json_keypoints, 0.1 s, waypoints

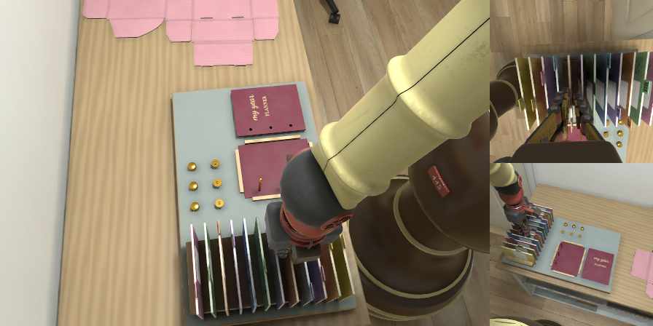R 545 50 898, 0 0 -100, 98 -19 0, 9. Base. Camera 670 167 1555, -14 -40 -91, -95 30 1
{"arm": {"points": [545.2, 49.8, 1018.2, 530.8, 53.0, 898.2, 558.9, 47.7, 898.1]}, "base": [0.0, 0.0, 0.000]}

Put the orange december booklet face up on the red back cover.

{"arm": {"points": [544.2, 49.7, 1010.0, 534.2, 52.0, 890.0, 553.9, 48.2, 889.9]}, "base": [0.6, -0.2, 0.000]}
